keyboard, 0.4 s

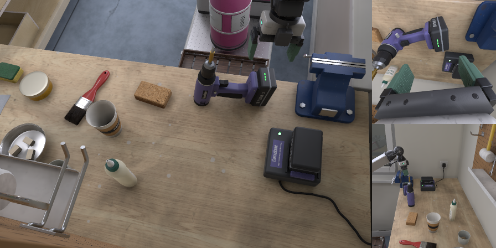R 154 636 497, -16 97 -20, 99 16 -2, 94. Camera 1734, -9 90 43, 99 10 0

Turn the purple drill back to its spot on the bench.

esc
